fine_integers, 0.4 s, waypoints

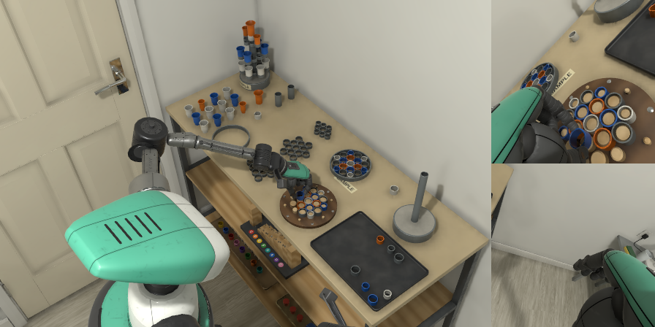R 454 -229 262, 0 0 -100, 100 0 0, 96, tips 15 -12 123, 21 106 124, 4 106 125, -13 107 122, -28 104 102. L 491 442 54, 3 -1 -100, -99 -11 -3, 11, tips 15 -28 125, 15 -65 126, 7 -44 64, -10 -42 57, -22 -41 52. Base. Camera 154 -680 1395, 11 69 -71, 97 -23 -8
45423,-22881,26211,-22216,-22206,9,9600,1494,-1202,12307,2111,10563,12425,394,10632,12533,-1255,10667,12163,-2816,10435,10224,49107,44215,5371,-23261,20922,-500,1135,1494,-2806,12490,1490,-6466,12585,676,-4416,6399,-960,-4166,5739,-2165,-4117,5216,0,0,0

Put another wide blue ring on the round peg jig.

45439,-22885,26202,-22220,-22209,6,9600,1492,-1200,12307,2112,10562,12425,393,10631,12533,-1256,10666,12164,-2816,10434,10224,49028,44314,4481,-23268,20913,-491,0,1508,-3629,12330,1593,-5611,12378,669,-4418,6390,-978,-4118,5806,-2134,-4120,5204,4,-8,-1
